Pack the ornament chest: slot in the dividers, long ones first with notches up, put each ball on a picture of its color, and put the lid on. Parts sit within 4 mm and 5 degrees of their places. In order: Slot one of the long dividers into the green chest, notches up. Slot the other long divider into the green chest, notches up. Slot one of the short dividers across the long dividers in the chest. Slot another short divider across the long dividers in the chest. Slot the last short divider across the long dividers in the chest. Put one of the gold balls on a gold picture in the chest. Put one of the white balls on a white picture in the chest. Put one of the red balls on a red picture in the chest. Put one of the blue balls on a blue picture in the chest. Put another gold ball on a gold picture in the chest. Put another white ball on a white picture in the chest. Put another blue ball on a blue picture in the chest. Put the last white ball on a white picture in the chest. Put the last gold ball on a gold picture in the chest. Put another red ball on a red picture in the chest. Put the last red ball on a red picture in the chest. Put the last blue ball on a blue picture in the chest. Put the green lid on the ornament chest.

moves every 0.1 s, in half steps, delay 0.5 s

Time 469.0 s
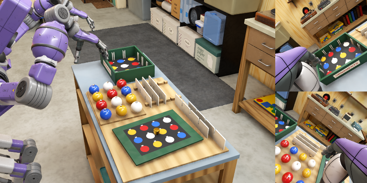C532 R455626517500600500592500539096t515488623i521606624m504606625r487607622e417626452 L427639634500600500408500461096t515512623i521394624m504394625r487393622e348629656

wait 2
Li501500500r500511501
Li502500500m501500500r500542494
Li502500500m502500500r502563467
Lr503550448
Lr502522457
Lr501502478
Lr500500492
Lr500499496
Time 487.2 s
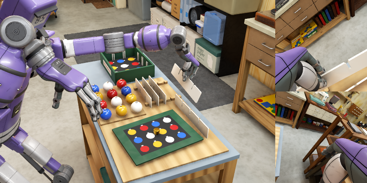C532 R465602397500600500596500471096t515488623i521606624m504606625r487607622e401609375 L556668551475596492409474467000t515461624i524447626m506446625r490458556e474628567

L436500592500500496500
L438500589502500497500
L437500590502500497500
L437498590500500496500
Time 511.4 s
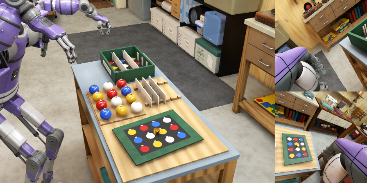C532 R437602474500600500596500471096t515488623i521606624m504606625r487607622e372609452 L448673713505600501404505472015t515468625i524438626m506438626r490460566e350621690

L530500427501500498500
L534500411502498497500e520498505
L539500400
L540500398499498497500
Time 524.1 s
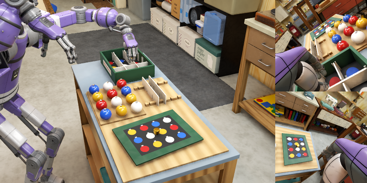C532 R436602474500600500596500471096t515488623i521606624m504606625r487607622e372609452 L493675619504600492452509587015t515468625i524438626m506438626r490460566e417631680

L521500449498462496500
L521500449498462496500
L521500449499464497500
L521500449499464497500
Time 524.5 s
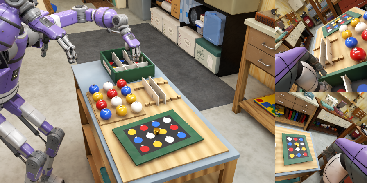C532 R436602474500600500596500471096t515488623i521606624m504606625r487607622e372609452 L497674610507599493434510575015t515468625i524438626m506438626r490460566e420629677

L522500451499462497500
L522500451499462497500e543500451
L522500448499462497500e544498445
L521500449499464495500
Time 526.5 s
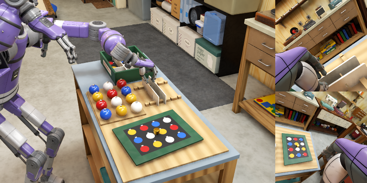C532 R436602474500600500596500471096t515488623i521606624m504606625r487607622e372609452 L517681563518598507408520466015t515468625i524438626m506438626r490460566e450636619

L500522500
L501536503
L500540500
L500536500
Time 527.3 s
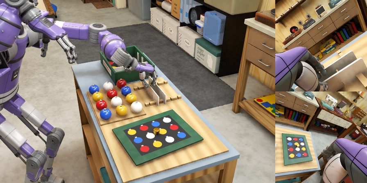C532 R436602474500600500596500471096t515488623i521606624m504606625r487607622e372609452 L517687563519598507408520466015t515468625i524438626m506438626r490460566e450639619

hold
Lt500496500i500505500m500503500
Lt500494500i500507500m500506500
Lt500494499i500508499
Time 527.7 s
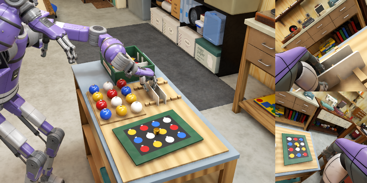C532 R436602474500600500596500471096t515488623i521606624m504606625r487607622e372609452 L517691563519598507408520466015t515468625i524438626m506438626r490460566e449641618

Lt500494499i500508499m500506499
L500496500t500495500m500506500
L500476500t500501500i499501500m500505500
L500454500t500496498i499503498m500500499e504472505
L500438500t501490496i498505498m500501498r500500498e505464503
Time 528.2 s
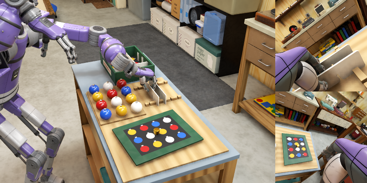C532 R436602474500600500596500471096t515488623i521606624m504606625r487607622e372609452 L517691563519598507408520466007t515464625i524443626m506442626r490460566e449641618

L499434502t501486495i498506498m499503497r500500497e503466507
L498432508499502502500m499505497r500500497e501466517
L494440518499506502500r500500497
L485454533500514500500i499507497r500500497
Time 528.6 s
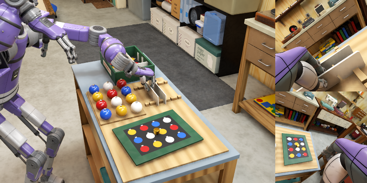C532 R437602474500600500596500471096t515488623i521606624m504606625r487607622e372609452 L517688563519598507408520466002t515464625i524447626m506447626r490460566e450639619

L478468549502526501500r500500497
L476484560501534503500
L475492562501536503500i499505498r500499497
L474498564501538503500
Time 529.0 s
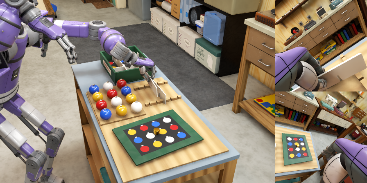C532 R436602474500600500596500471096t515488623i521606624m504606625r487607622e372609452 L517675564518598506408519467000t515461624i523447626m506446625r490460563e450632622

L472502563501540503500
L473502565501540503500i498506498r500499498e449494593
L474500564501538503500e448488583
L474498564501538503500
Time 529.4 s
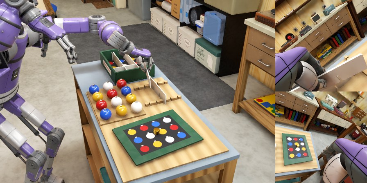C532 R436602474500600500596500471096t515488623i521606624m504606625r487607622e372609452 L513669575519598503403519485000t515462624i524448625m506446625r490459560e446631641

L474502564501538505500
L476498565501538503500
L474502564501538503500
L475502562501538503500
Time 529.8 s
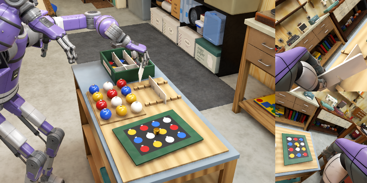C532 R436602475500600500596500471096t515488623i521606624m504606625r487607622e372609452 L507669588518598499403518514000t515461624i524448626m506446625r490458557e436629661

L475500562502538504500
L475500562502538504500
L475500562501540503500
L474500564501540503500
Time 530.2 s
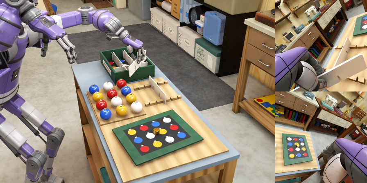C532 R436602474500600500596500471096t515488623i521606624m504606625r487607622e372610452 L501669601515599495410516540000t515461624i524448626m506446625r490458556e424629674

L474500564501540503500
L474500564501540503500
L475502562501540503500
L473504561501538503500
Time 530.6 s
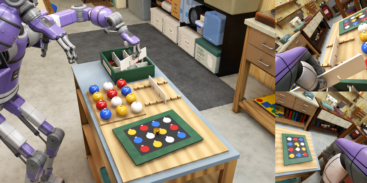C532 R436602474500600500596500471096t515488623i521606624m504606625r487607622e372610452 L496669614511599493424513564000t515461624i524448626m506446625r490458556e414628682

L473506556501534503500
L479512548502522501500
L488516532502512501500
L494514518
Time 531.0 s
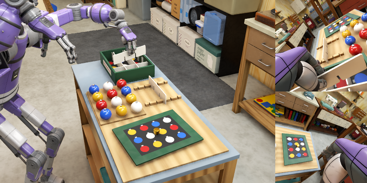C532 R436602474500600500596500471096t515488623i521606624m504606625r487607622e372610452 L490669628507599490445512582000t515461624i524448626m506446625r490458556e408628685

hold
hold
hold
hold
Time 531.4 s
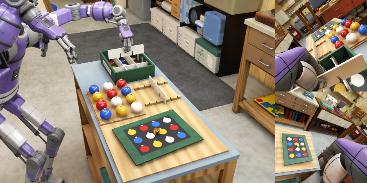C532 R436602474500600500596500471096t515488623i521606624m504606625r487607622e372610452 L485671639504599489462511592000t515461624i524448626m506446625r490458556e406628686

L501500498499490502500
L499504497500484504500
L498508499501488503500
L500512500500494500500
L500518500
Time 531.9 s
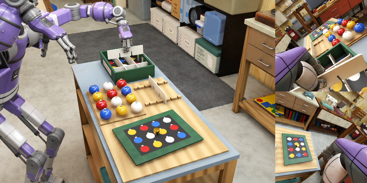C532 R436602474500600500596500471096t515488623i521606624m504606625r487607622e372610452 L485672640504599490464511592000t515461624i524448626m506446625r490458556e406628686

L500524500
L500524500
L500524500
L500516500
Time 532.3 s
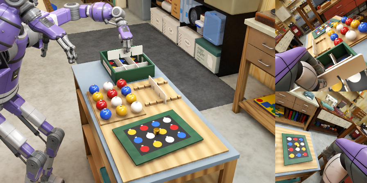C532 R436602474500600500596500471096t515488623i521606624m504606625r487607622e373610452 L485673640503599490456510589000t515461624i524448626m506446625r490458556e405628687

hold
hold
hold
L500514500
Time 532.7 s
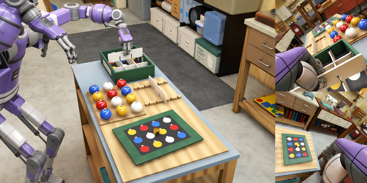C532 R436602474500600500596500471096t515488623i521606624m504606625r487607622e373610452 L485678640503599490456511589000t515461624i524448626m506446625r490458556e405628686

L500530500
L500542500
L500544500
L500538500
L500530500
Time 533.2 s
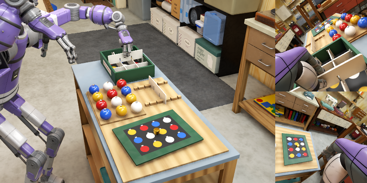C532 R436602474500600500596500471096t515488623i521606624m504606625r487607622e373610452 L485680640503599490456511589000t515461624i524448626m506446625r490458556e405629686

L500520500
L500510500
L500504500
hold
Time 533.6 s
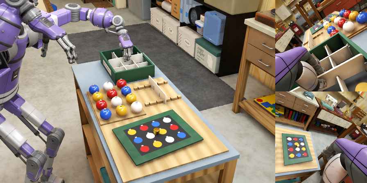C532 R436602474500600500596500471096t515488623i521606624m504606625r487607622e373610452 L485688640503599490456511589000t515461624i524448626m506446625r490458556e406630686

hold
L500500500t501494498i499503499m500502499
L500498500t500501500i500501500m500501500
Li500499500m500499500
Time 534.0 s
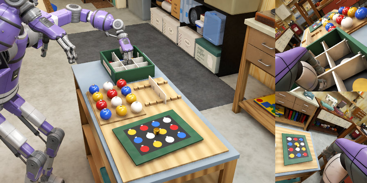C532 R436602474500600500596500471096t515488623i521606624m504606625r487607622e373610452 L485692640503599490456511589000t515461624i524448626m506446625r490458556e406630686

Lt500501500i500498500m500498500
Lt500501500i500497500m500497500
Lt500502500i500497500m500497500
Lt500505500i500492500m500496500r500501504
L500484500t501504500m500496500r500502506
L500460500r500502506
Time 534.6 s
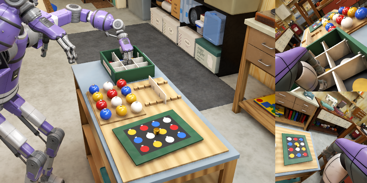C532 R436602474500600500596500471096t515488623i521606624m504606625r487607622e373610452 L485691640503599490456511589003t514464624i524446626m506444625r490458556e406630686

L501440498r500501505
L501432494499498502500r500500504
L511440478499490502500i500501499
L522452462502480501500
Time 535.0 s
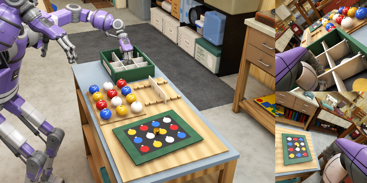C532 R437602474500600500596500471096t515488623i521606624m504606625r487607622e373610452 L485690640503599490456511589013t514467624i524439626m506440625r490459560e406630686

L533470445502472501500r500500501e524496491
L535484437502466501500e526496488
L536494435502462501500e531498483
L536500435499462502500e535500481
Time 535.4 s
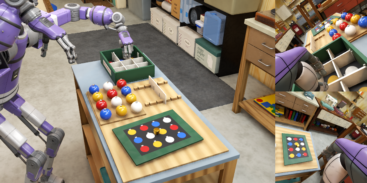C532 R436602474500600500596500471096t515488623i521606624m504606625r487607622e373610452 L486678638503599489453511588015t515468624i524438626m506439625r490460565e405629686

L536500435500462500500e540502475
L536500435500462500500
L536498435502462501500
L537498434502462501500
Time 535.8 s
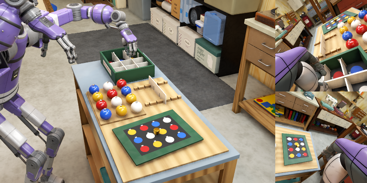C532 R436602474500600500596500471096t515488623i521606624m504606625r487607622e372609452 L494673624504600492432509572014t515468624i524439625m506439625r490460566e411628683

L536500435502462501500
L537502438500462500500
L536500435500462500500
L536500435502464501500
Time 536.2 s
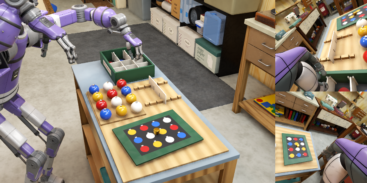C532 R436602474500600500596500471096t515488623i521606624m504606625r487607622e372609452 L500673612505600494416508554014t515468624i524439625m506439625r490460566e421628677

L536500435502462501500
L536500435502462501500
L536500435502462501500e549492410
L537500434502462501500e543490404
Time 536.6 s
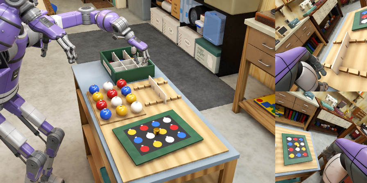C532 R436602474500600500596500471096t515488623i521606624m504606625r487607622e372609452 L509673597506600496404506527014t515468624i524439625m506439625r490460566e432629665

L536500435500464500500
L537504438500464500500
L533514441502466501500
L531524444502468501500
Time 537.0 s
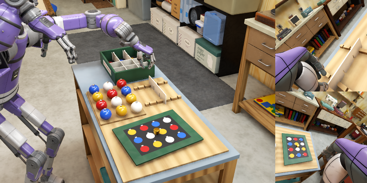C532 R436602474500600500596500471096t515488623i521606624m504606625r487607622e372610452 L516673585505600499400505503014t515468624i524439625m506439625r490460566e444629648

L522532459503476499500
L512534479501486498500
L504524493
L501512498
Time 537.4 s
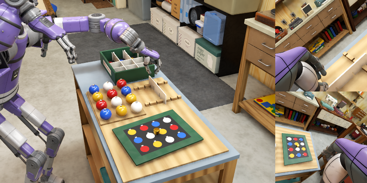C532 R436602474500600500596500471096t515488623i521606624m504606625r487607622e372609452 L523674572504600500403504477014t515468624i524439625m506439625r490460566e450629626

hold
L500500500
hold
L502510501
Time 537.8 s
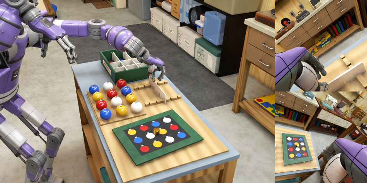C532 R436602474500600500596500471096t515488623i521606624m504606625r487607622e372609452 L526681566504600501406504465014t515468624i524439625m506439625r490460566e451631614

L502526501
L502538501
L499540502
L500534500
L500528500e500504496
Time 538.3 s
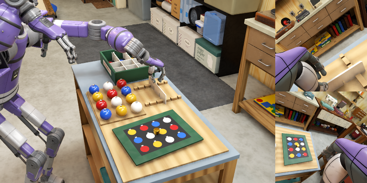C532 R436602474500600500596500471096t515488623i521606624m504606625r487607622e372609452 L526681566504600501406504465014t515468624i524439625m506439625r490460566e451632614

L500516500e499500497
L500506500500500500500
hold
hold
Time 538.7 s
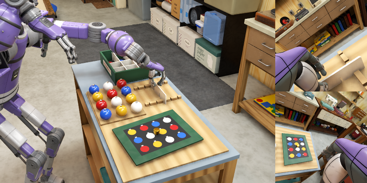C532 R437602474500600500596500471096t515488623i521606624m504606625r487607622e372609452 L526688567504600501406504465014t515468624i524439625m506439625r490460566e450636614

hold
Lt500496500i500503500m500504500
hold
Lt500496500i500504500m500504500
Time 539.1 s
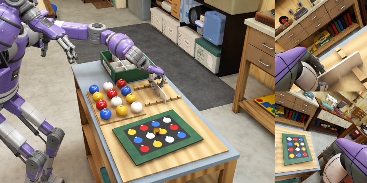C532 R436602474500600500596500471096t515488623i521606624m504606625r487607622e372609452 L526691566504600501406504466014t515468624i524439625m506439625r490460566e450636613

Lt500496500i500504500m500504500
Lt500496500i500504500m500504500
Lt500496500i500504500m500504500
Lt499500500i500504500m501500500
Lt500499500i499500500m500501500
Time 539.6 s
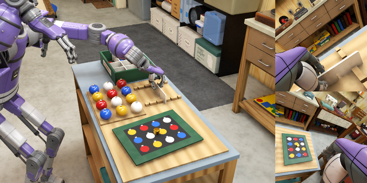C532 R436602474500600500596500471096t515488623i521606624m504606625r487607622e372609452 L526691566504600501406504466006t515464624i524442625m506443625r490460566e450636613

Lt500494498i499501499m500502499r500500499
Lt501488496i499503498m499505498r500500497
Lt501487495i499505498m500506497
Lt501489496r500500497
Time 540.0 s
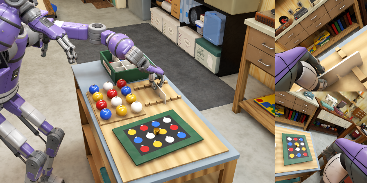C532 R436602474500600500596500471096t515488623i521606624m504606625r487607622e372609452 L526691566504600501406504466002t515462625i524446625m506445625r490460566e450636613

L500482500r500500497
L500458500m499506497r500500497
L500434500i499505498r500500497
L499424502
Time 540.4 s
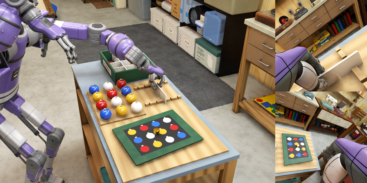C532 R436602474500600500596500471096t515488623i521606624m504606625r487607622e372609452 L526691566504600501406504466000t515460624i524446625m506446625r490460564e450636613

L493424512500504500500r500499497
L485432529500508500500
L476452548500516500500e495474579
L468470562500526500500r500499499e484482605
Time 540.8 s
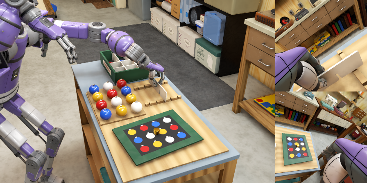C532 R436602474500600500596500471096t515488623i521606624m504606625r487607622e372609452 L526684567504600501406504465000t515460624i523446625m506446625r490460560e450633614

L462490573501534503500
L461498574499538502500
L460502572499538502500r500499499
L461500570500538500500
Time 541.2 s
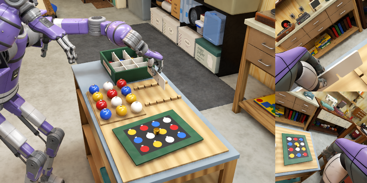C532 R437602474500600500596500471096t515488623i521606624m504606625r487607622e372609452 L524670572505600501404505471000t515460624i524446625m506446625r490459557e450626624

L462500573500538500500
L461500574500538500500
L462500573499538502500
L461502574499538502500
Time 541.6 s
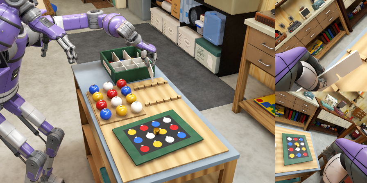C532 R437602474500600500596500471096t515488623i521606624m504606625r487607622e372609452 L514668589505600500400505500000t515460624i524446625m506446625r490457556e444627648

L462500573500538500500
L463500571500536500500
L463500571499536502500
L463500571499538502500
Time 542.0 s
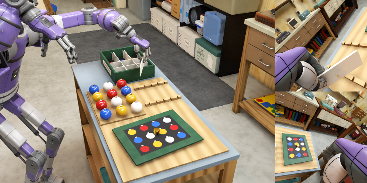C532 R436602474500600500596500471096t515488623i521606624m504606625r487607622e372609452 L507669602505600499403505525000t515460624i524446625m506446625r490457556e432628666

L462500575500540500500
L461500574500538500500
L461500574500538500500
L462502573502538501500
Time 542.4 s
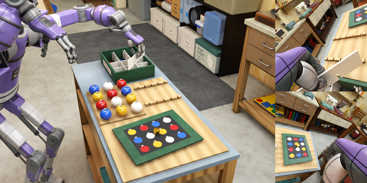C532 R436602474500600500596500471096t515488623i521606624m504606625r487607622e372609452 L498668619504600497415505552000t515460624i524446625m506446625r490457556e419628678

L463500571502538501500
L463500571500540500500
L463502571500538500500
L465506567500534500500
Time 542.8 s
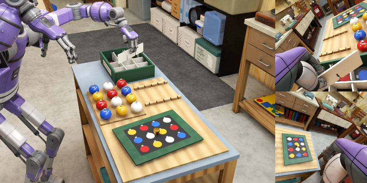C532 R436602474500600500596500471096t515488623i521606624m504606625r487607622e372609452 L491669633504600496430505571000t515460624i524446625m506446625r490457556e407627685

L470512554500526500500
L480516537502514501500
L490514520
L496508507
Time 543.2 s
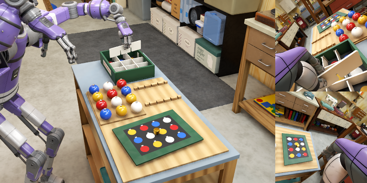C532 R436602474500600500596500471096t515488623i521606624m504606625r487607622e372609452 L483669648503600495452506588000t515460624i524446625m506446625r490457556e401626688

hold
hold
L500502500498504499500
L498506499
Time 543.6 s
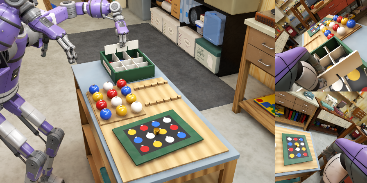C532 R436602474500600500596500471096t515488623i521606624m504606625r487607622e372609452 L478671657502600495464505593000t515460624i524446625m506446625r490457556e399625689

L498510499498504499500
L500512500
L500518500
L500524500
L500526500
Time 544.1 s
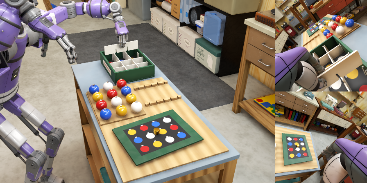C532 R436602474500600500596500471096t515488623i521606624m504606625r487607622e372609452 L478672657502600494465506594000t515460624i524446625m506446625r490457556e399625689

L500524500
L500516500
hold
hold
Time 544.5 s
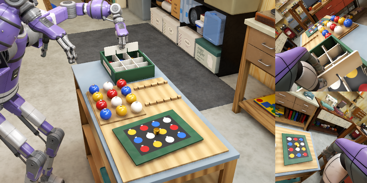C532 R436602474500600500596500471096t515488623i521606624m504606625r487607622e372609452 L478676657502600494466506594000t515460624i524446625m506446625r490457556e399626689

hold
L500514500
L500530500
L500542500
